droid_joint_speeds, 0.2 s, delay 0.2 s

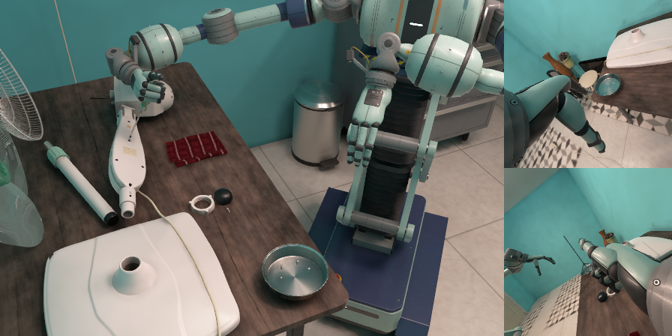R joints 48 69 -41 35 -25 104 151, 455 -550 232, -20 93 -31, 95 27 18, 0, tips 68 94 80, 22 39 60, 5 37 57, -12 34 50. L joints 92 14 -81 107 56 -99 87, 517 -42 253, 0 0 -100, -100 0 0, 96, tips 15 12 123, 21 -106 124, 4 -106 125, -13 -107 122. Torso joints 347. Camera 1496 97 982, -71 -29 -64, -38 93 0

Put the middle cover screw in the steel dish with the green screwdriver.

[0.00, 0.00, 0.00, 0.00, 0.00, 0.00, 0.00, 1.00, 0.000, 0.000, 0.000, 0.000, 0.000, 0.000, 0.000, 0.000, 0.000, 0.000, 0.000, 0.000, 0.00, 0.00, 0.00, 0.00, 0.00, 0.00, 0.00, 0.00, 0.000, 0.000, 0.000, 0.000, 0.000, 0.000, 0.000, 0.000, 0.000, 0.000, 0.000, 0.000, 0.000]
